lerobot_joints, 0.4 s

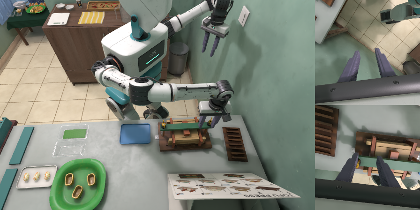R joints 112 11 -112 64 118 -85 96, 552 -68 961, 0 0 -100, -74 -67 0, 50. L joints 130 54 -90 111 125 -111 -28, 340 240 1111, 0 0 -100, -100 2 0, 41. Torso joints 299. Base. Camera 635 -567 1712, -37 47 -80, 77 64 2
{"right_j1.pos": 112.4, "right_j2.pos": 10.6, "right_j3.pos": -111.6, "right_j4.pos": 63.8, "right_j5.pos": 117.6, "right_j6.pos": -85.3, "right_j7.pos": 95.8, "right_grip.pos": 39, "left_j1.pos": 130.0, "left_j2.pos": 53.8, "left_j3.pos": -89.5, "left_j4.pos": 110.5, "left_j5.pos": 125.2, "left_j6.pos": -111.0, "left_j7.pos": -27.5, "left_grip.pos": 32, "t1.pos": 299.1, "forward.pos": 0.0, "left.pos": 0.0, "turn_left.pos": 0.0}

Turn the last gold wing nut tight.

{"right_j1.pos": 113.8, "right_j2.pos": 13.3, "right_j3.pos": -110.2, "right_j4.pos": 72.5, "right_j5.pos": 116.8, "right_j6.pos": -84.5, "right_j7.pos": 96.7, "right_grip.pos": 39, "left_j1.pos": 130.0, "left_j2.pos": 53.9, "left_j3.pos": -89.5, "left_j4.pos": 110.6, "left_j5.pos": 125.2, "left_j6.pos": -111.0, "left_j7.pos": -27.6, "left_grip.pos": 32, "t1.pos": 299.1, "forward.pos": 0.0, "left.pos": 0.0, "turn_left.pos": 0.0}
